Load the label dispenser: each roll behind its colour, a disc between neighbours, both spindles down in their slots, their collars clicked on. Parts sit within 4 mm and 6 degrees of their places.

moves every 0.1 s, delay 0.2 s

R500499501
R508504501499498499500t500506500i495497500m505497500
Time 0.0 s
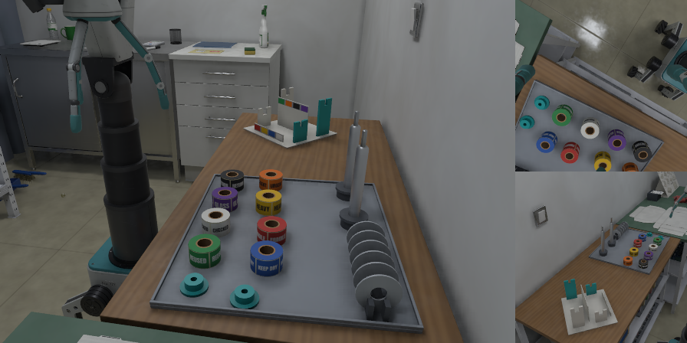C525 R436548415500600500515500599175t500404700i583548700m417548700e347473405

R521512502499495497500t500512500i490494500m510494500
R537522502498492495500t500512500i490494500m510494500
R549529501497490493500t500511500i491495500m509495500
R557534501496488492500t500511500i490495500m510495500
R560537502496487492500t500511500i490495500m510495500
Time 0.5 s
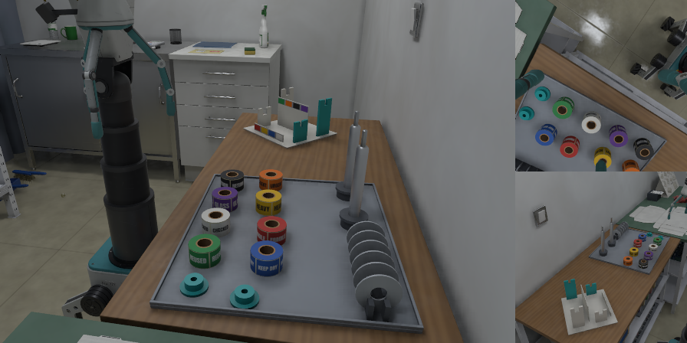C525 R443552415503600499510501600154t500417700i573542700m427542700e352474403

R561538502496487491500t500511500i491495500m509495500
R561538502496487491500t500511500i491494500m509494500
R561537502496487491500t500511500i491494500m509494500
R561537502495486491500t500511500i490494500m510494500
R561537502495486491500t500511500i490494500m510495500
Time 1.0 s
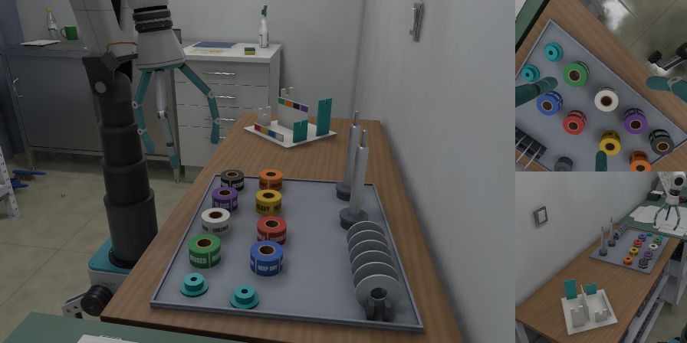C525 R468568414514599496492505600119t500435700i558533700m442533700e370483396

R561537501495487490500t500511500i490494500m510494500
R560538501496487490500t500511500i490494500m510494500
R559540501496487491500t500511500i490494500m510494500
R549539501497489492500t500507499i492496499m508495499
R536537501497492494500t500522496i473485494m527485494e527518503
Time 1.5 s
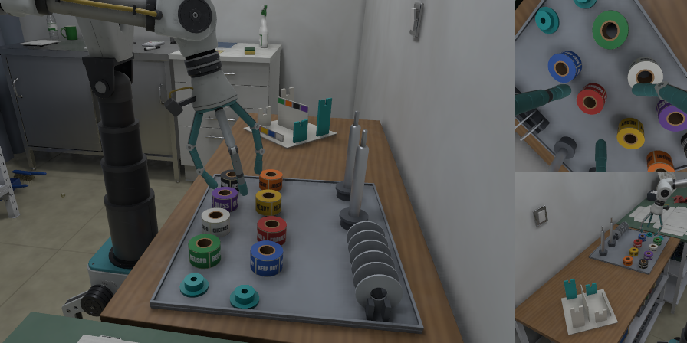C525 R494583415527596495475513596083t500453700i542524700m458524700e389493394

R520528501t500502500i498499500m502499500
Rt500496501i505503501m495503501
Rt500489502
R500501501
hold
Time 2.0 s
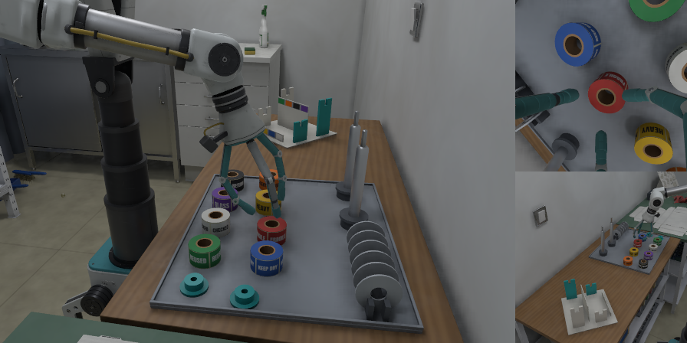C525 R506596415533594495467517593066t500460699i534520699m466520699e400501395

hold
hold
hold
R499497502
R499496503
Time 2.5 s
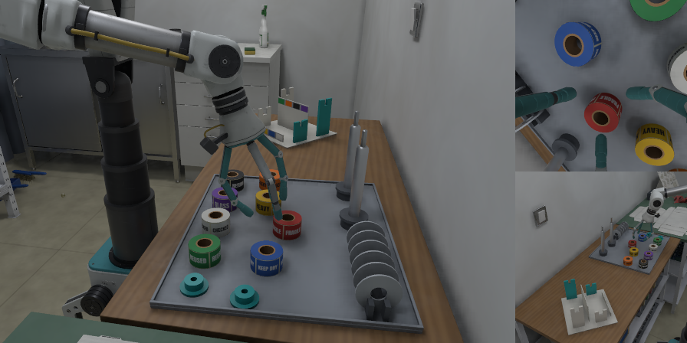C525 R507596415533594495467517593070t500459700i536521699m464521699e401501395

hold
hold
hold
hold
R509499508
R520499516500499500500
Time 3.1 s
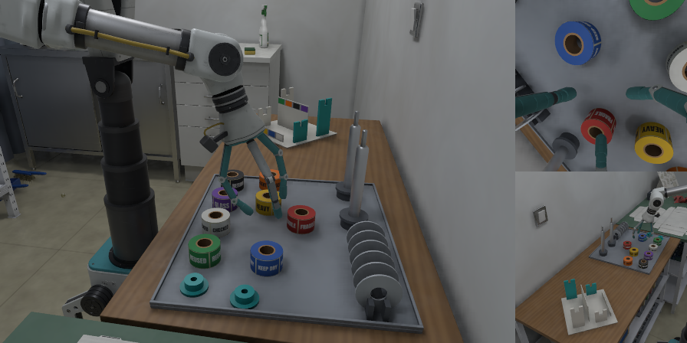C525 R507595415534594495467517593070t500459700i536521699m464521699e401501395

R533499525
R540501530
R537507528
R528515522
R516523513500500499500
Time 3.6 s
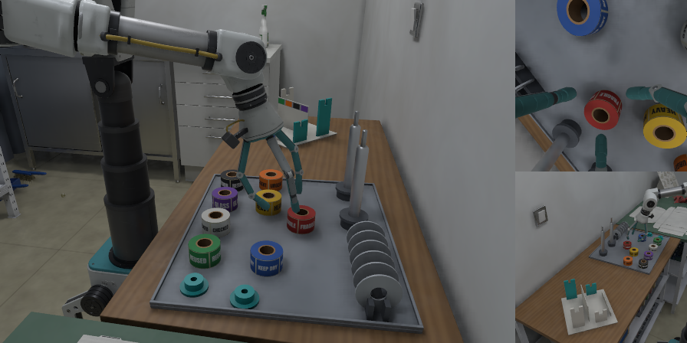C525 R517596422533594495466517593070t500459700i536521699m464521699e409505397

R507528507t500503500i498499500m502499500
R501526503t500505500i496498500m504498500
R499521502t500505500
R499513501t500505500i496498500m504498500
Rt500505500i496497500m504498500e501500500
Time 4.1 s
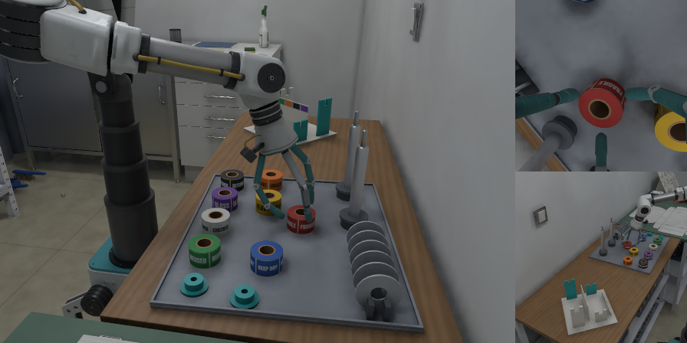C525 R523606427534594495466517593064t500462700i534520699m466520699e418511400

Rt500501500i496497500m504498500
Rt500499500i496498500m504497500
Ri500500501m499500500
Rt500506499i494497499m505497499
Rt500512498i488493497m512493497
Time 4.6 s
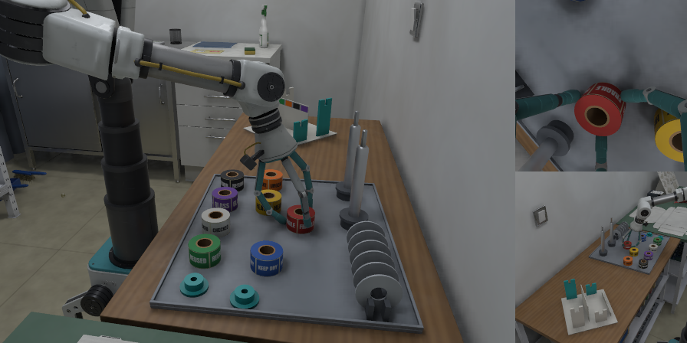C525 R523608427534594495466517593057t500464700i529517699m470517700e419512400

Rt500515497i484491495m517490496
R499490502t500513497
R499476502
R501459503
R504444507i485491496
R510437514
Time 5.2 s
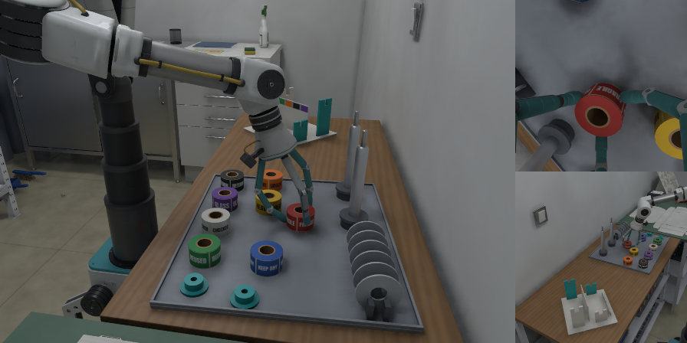C525 R523606427534594495466517593053t500468699i528516699m471517699e418511400

R517435521
R521437526
R525438529e530486508
R525439530
R525439530
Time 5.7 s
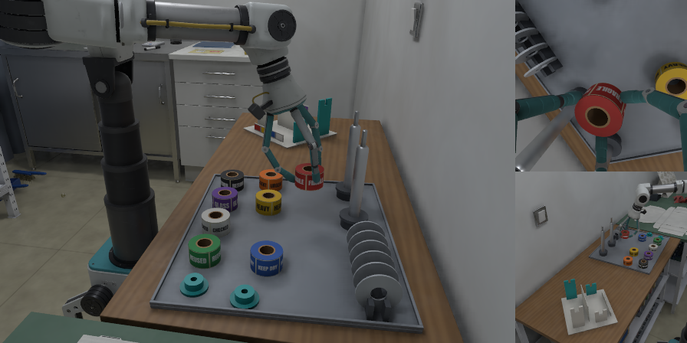C525 R527583432534594495466517593053t500468699i528517699m471517699e421505400

R526441531
R529445535
R534453540
R538465545
R538478544
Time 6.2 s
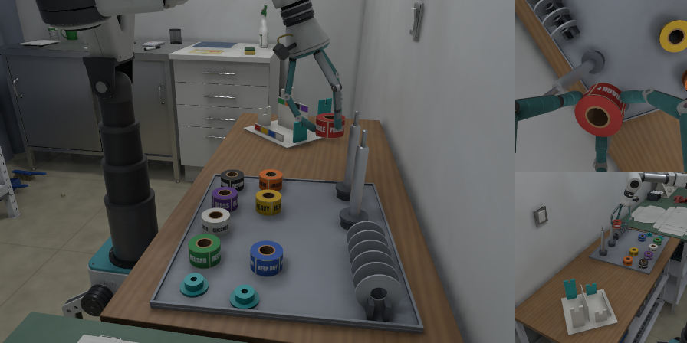C525 R538560444534594495466517593053t500468699i528517699m471517699e435500405

R533489539
R524496529
R513499517
hold
hold
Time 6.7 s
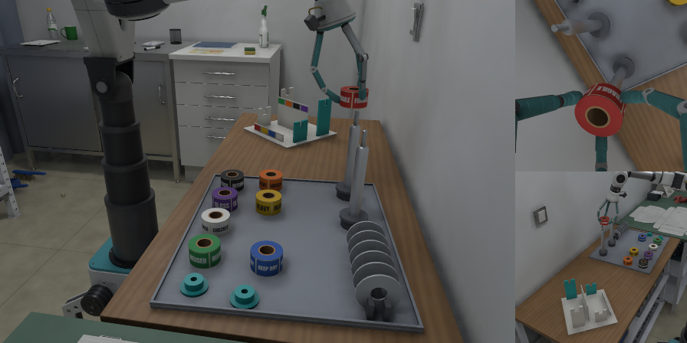C525 R552551460534594495466517593053t500468699i528517699m471517699e453497417

hold
hold
R501510500500500501500
R502521498
R502530498500500502500
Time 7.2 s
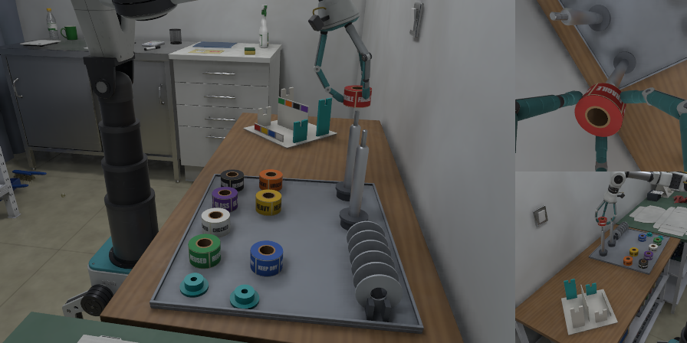C525 R554551461534594495466517593053t500468699i528517699m471517699e455497418

R501530499m517491496
R500525501
R499520502
R499522502
R499528501
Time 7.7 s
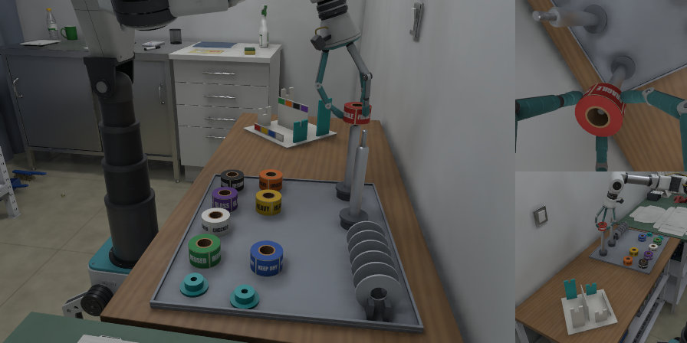C525 R554560460532595495466516593053t500468699i528517699m471518699e455501419

R499540501
R499549501
R499555501
R498557502e497522504
R498555501t500511498i484492497m516490496
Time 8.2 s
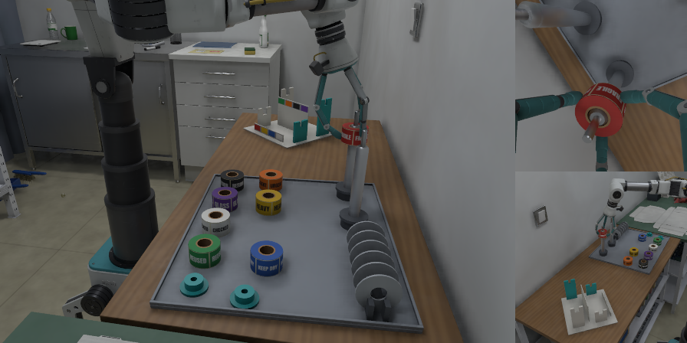C525 R555575460532595495466516593053t500468699i528517699m471518699e454507419

R499551501
R499541501
R499531501t500508498i488494497m512492497
R499517502t500503499i496498499m504498499
Rt500499500i501500500m500501500
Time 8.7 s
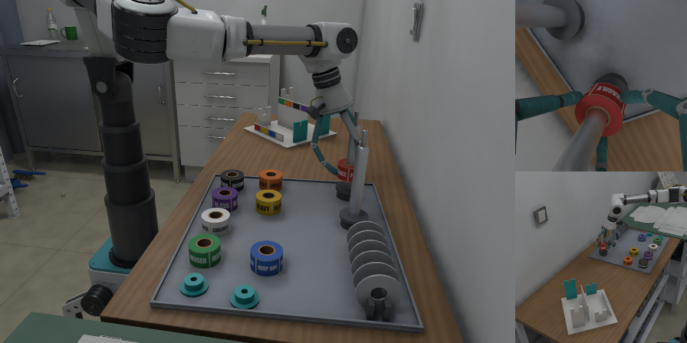C525 R554597460532595495466516593053t500468699i528517700m471518699e454516422

R499501501t500499500m499501500
Rt500498500i502501500m499501500
Rt500498500i502501500m498501500
Rt500494500i506503500m495502500
Rt500494500m495502500
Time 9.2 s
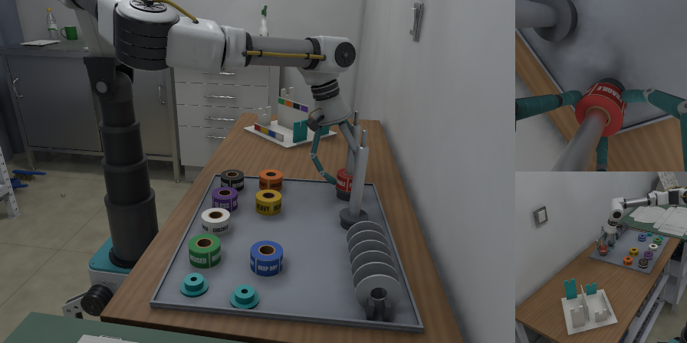C525 R555602460532595495466516593057t500466699i530518700m469519699e453518422

Rm497501500
Rt500498501
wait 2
R496483502
R490469503501501499500
R472460504501502496500
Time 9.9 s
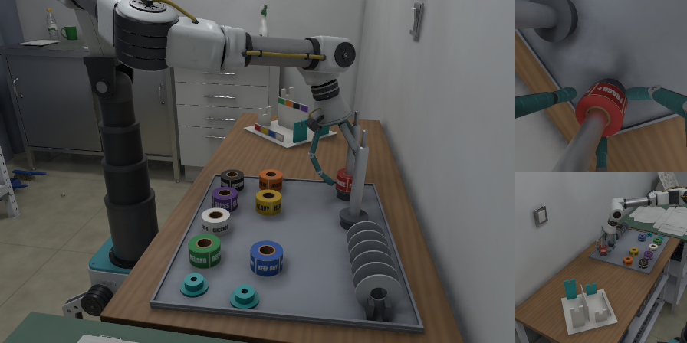C525 R554602460532595495466516593069t500459700i535521700m464521699e453518422

R454464503502503492500t500503500i498498500m502498501
R443475489503505488500t500509500i493495500m507496501
R443486472505506484500t500512500i489494500m510494500
R452496454506507482500t500513500i489494500m511494500
R461503442506507481500t500513500i489494500m511493500e417484464
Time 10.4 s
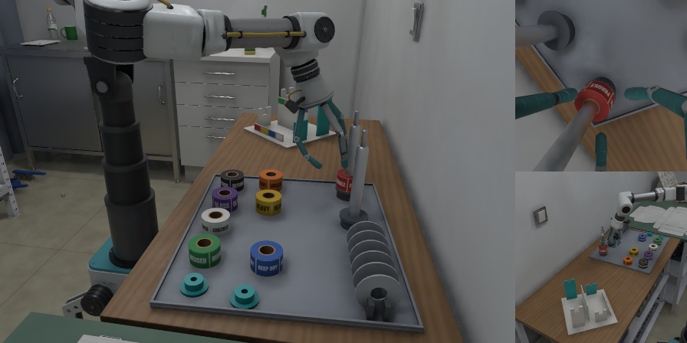C525 R544590460539592496470517594063t500462700i533519700m467519700e442513412

R470507435506507481500t500512500i489494500m511494500e423481472
R475509432505507481500t500504499i495497499m505497499e430479479
R479510431505507482500t500508498i490494497m510494497
R481510431505507482500t500501500i499499500m502499500
R485509429505507482500t500506499i494496499m506496499
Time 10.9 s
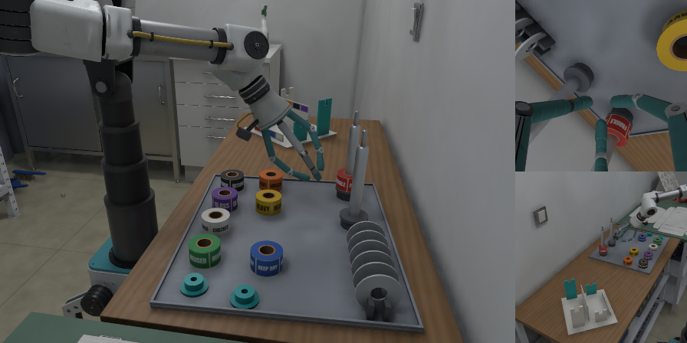C525 R530590437561579498484515598025t500482700i516510700m483510700e411507397

R488509429505507482500t500498501i502501501m498501501
R491509428505507483500i502501501
R494509429504506483500
R497509429504506484500
R498509429504506484500
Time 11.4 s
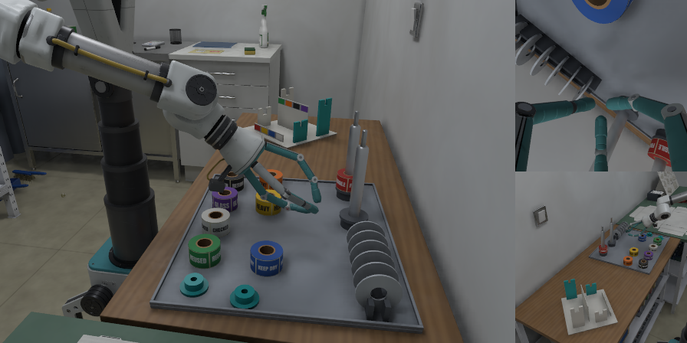C525 R526593408578562496497510600018t500484699i513507699m487508699e394502394

R500509429504507484500
R502510432504506485500
R509510445503505488500
R514510461502504491500e522526507
R513506480e516522506
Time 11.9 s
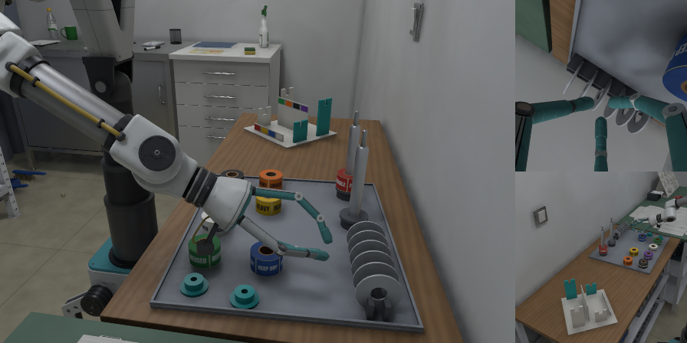C525 R527597379589544492507503600020t500483699i515508700m486508699e394506395

Re509514504
R502499498
hold
hold
hold
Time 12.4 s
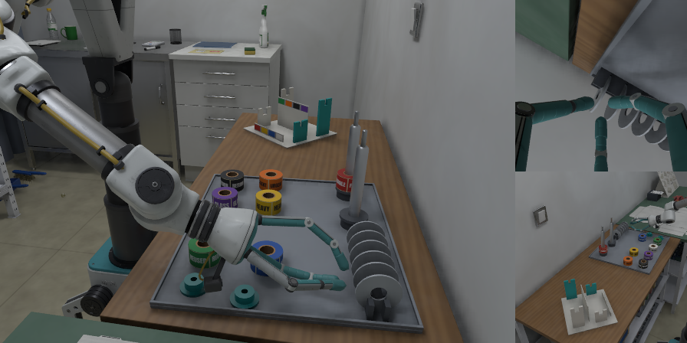C525 R531599368592538490511500599020t500483699i515508700m486508699e399512397

R509503500
R519507500t500503500i497498500m502499501
R525509500t500505500i495497500m503498500
R523508500t500505500m504498500e532509507
R514503500t500505500i495497500m505497500
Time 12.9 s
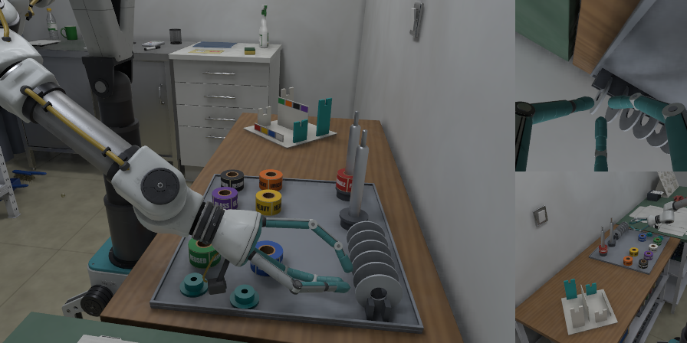C525 R534600368592537490511500599020t500484700i514508700m486508699e402514397

Rt500505500i495497500
Rt500505500i495497500m504498500
Rt500501500i499500500m505497500
hold
Rt500500499m505497499
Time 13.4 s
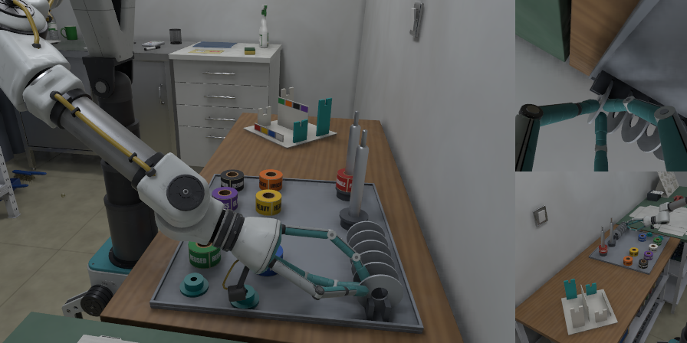C525 R540602367592537490511500599005t500491700i507504700m492505700e409515399

Rt500510497i489493496m507495496
Rt500518493i480488490m516490491
R499491502t500523490i474484486m523485487
R499476502t500521491i476484487
R499459506497499499500m523484487
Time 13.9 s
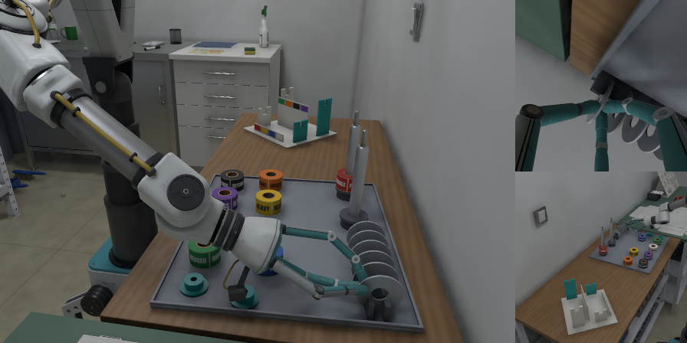C525 R540602367592538490511500599000t500493699i505504699m495504699e409515399

R498447515492496497500i476484487
R496444528485493495500
R495446540479490493500
R495448548474488491500e471495497
R495450551471487490500
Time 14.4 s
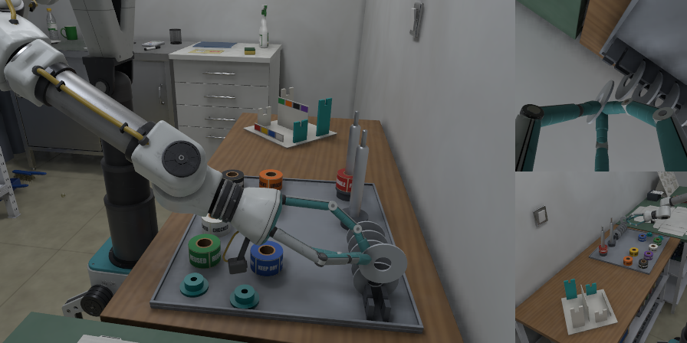C525 R540588370593535490508507599000t500494699i504504699m496504699e402508396

R496452552470487489500
R495455553469487489500
R495460554469486489500
R495465555468486489500
R496472555469486489500
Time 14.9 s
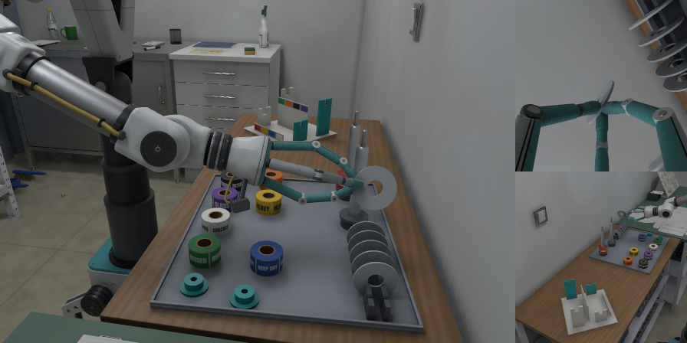C525 R539568390598520496495543590000t500494699i504504699m496504699e391506395

R496478555469486489500
R496484555469486489500t500519492m522483487
R496488554469486489500
R496493554469486489500
R496498554469486489500
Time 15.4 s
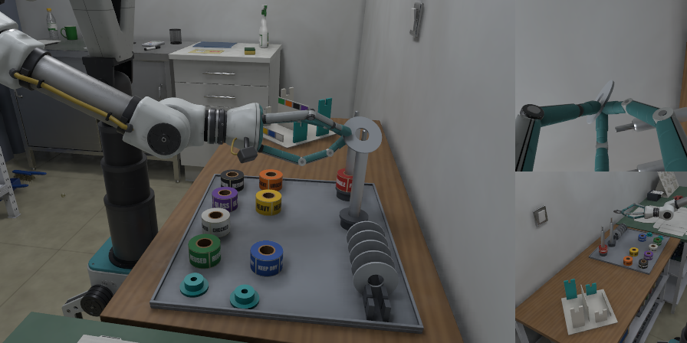C525 R537556412599507510489578562000t500494699i504504699m496504699e389505395

R499502556469486490500
R504504560470486490500
R512505561473488491500
R522506562478490493500
R527505556485493495500
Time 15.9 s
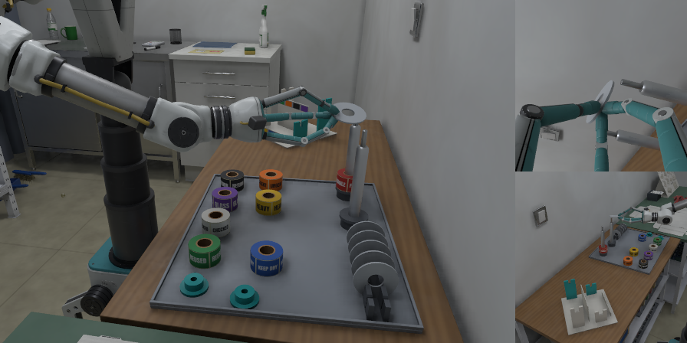C525 R537555435596500527494597522000t500493699i504504699m496503699e392510396

R528504546491496497500
R522502532
hold
R505499508
hold
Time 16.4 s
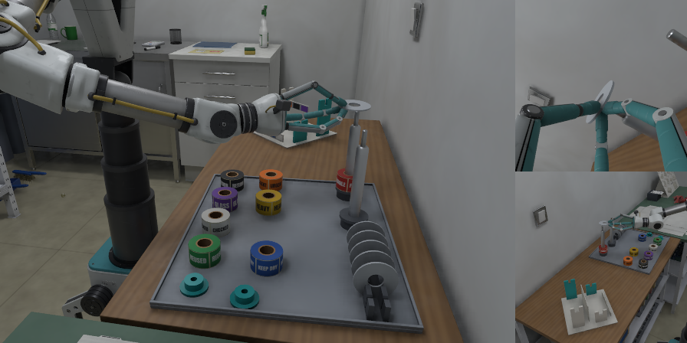C525 R546558456593500536500600500000t500493699i504504699m496503699e402522400

hold
hold
Rm522482487
R499500501
R499510501497500500500
R500521500495500499500
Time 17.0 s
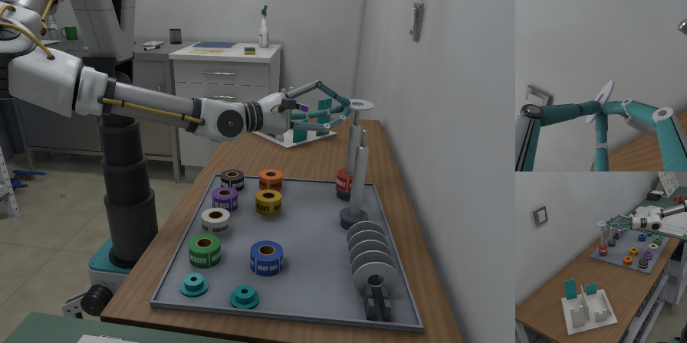C525 R548558458593500536500600500000t500493699i504504699m496503699e403524401

R500528501495500499500
R500529501
R499524501
R499520501
R499519502499500501500
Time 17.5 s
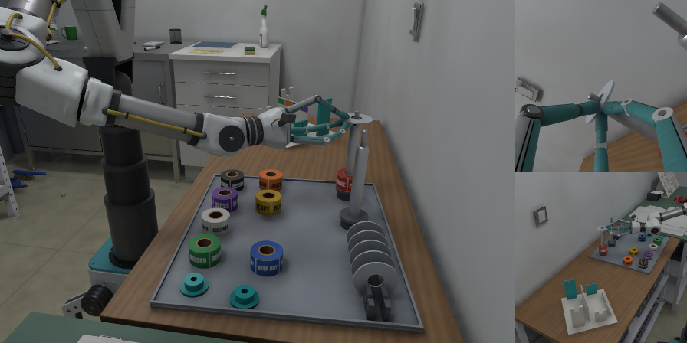C525 R548567458593501537501600495000t500493699i503504699m496503699e405527402

R499524502499500502500
R499534502498500504500
R499543501498500505500
R500547501498500505500
R499546501498500505500
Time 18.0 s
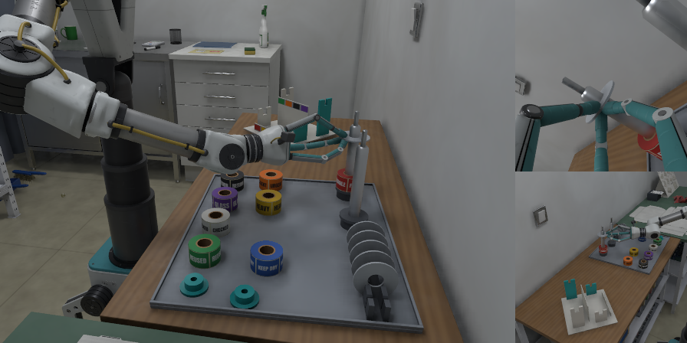C525 R548578458593503537499600494000t500493699i503504699m496503699e407531404

R499538501498500505500
R499528501498500504500t500515495i482488491m516486491
R499516501t500505498i494496497m506495497
Rt500499500i501500500m499500500
Ri501501500m499501500
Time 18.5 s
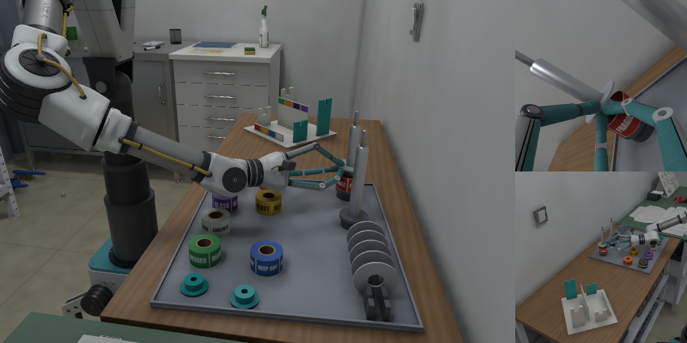C525 R548595458592510537493599492000t500493699i504504699m495503699e411536408

Rt500499500i501501500m499501500
Rt500499500i502501500m498501500
Rt500498499m497501500
Rt500498499m497502500
Ri501501500
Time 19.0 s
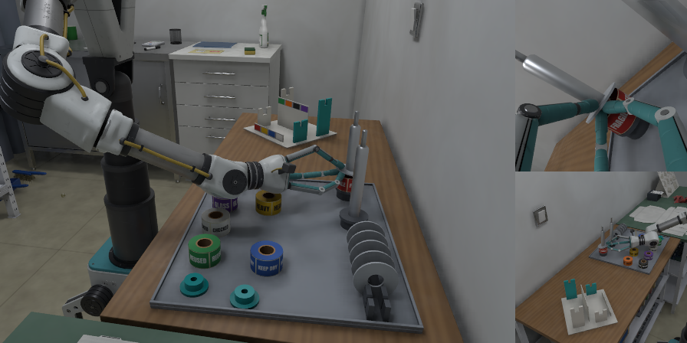C525 R548596457592511537492599491005t500490699i506505699m493504699e411536408

Rt500501500
hold
hold
R492499499
R485496496500501501500t500498500i504502500m495504500
R477487493499501506500t500491501i510505501m490507501
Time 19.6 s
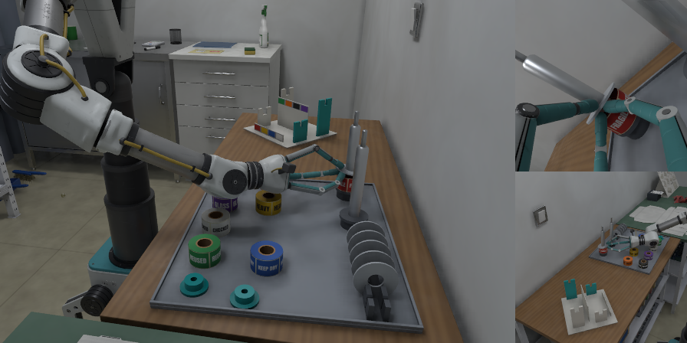C525 R548596457592511537492599491007t500489698i507506699m491505699e411536408

R472477491499502512500t500485501i514507501m487507501
R468470490498504520500t500482500i516508500m486507500
R466470491497505527500t500482500i516508500m485508500
R467476493497505530500t500484500i515508500m486508500
R471483494497505530500
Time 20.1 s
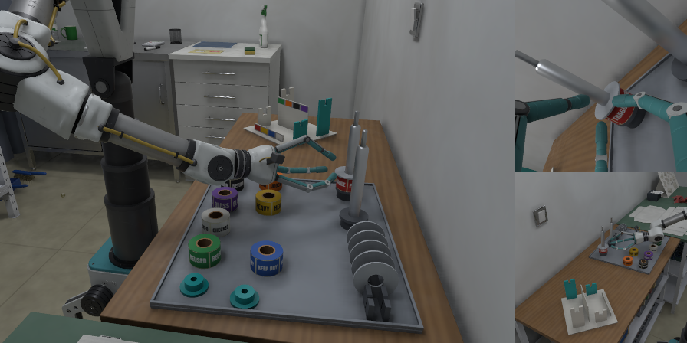C525 R540592454592521534481598490038t500474699i521513700m478513700e403527402

R473491495497506531500
R473494496496506533500
R472495499496506535500
R473496499497505536500
R474497497497505536500
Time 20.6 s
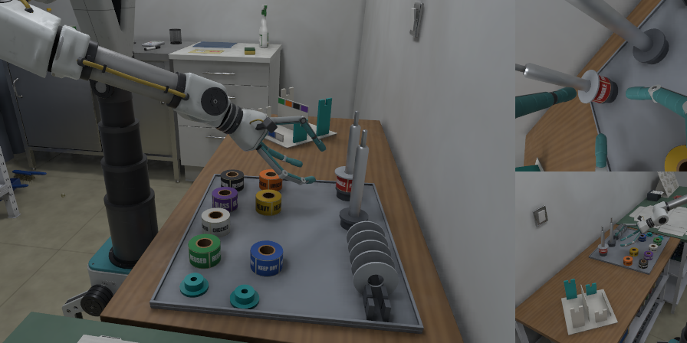C525 R528588449577558525442581490070t500459699i536521700m464521700e401505395

R476497496497506537500
R476499495496506537500
R477502495496506537500
R479506495496506534500
R483512495497505528500
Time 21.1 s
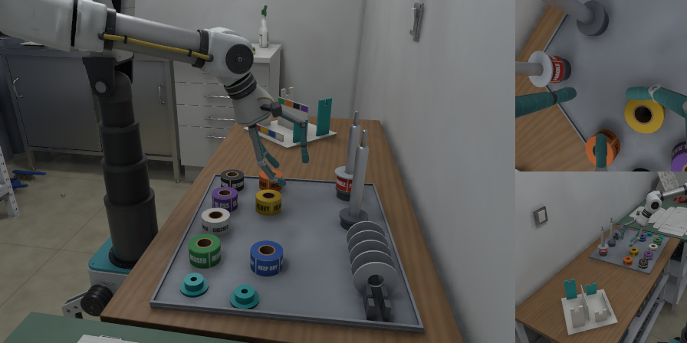C525 R516590446541590517410543493070t500458699i536521700m464521700e409502396

R487513497497504520500
R492510499498502512500
hold
hold
hold
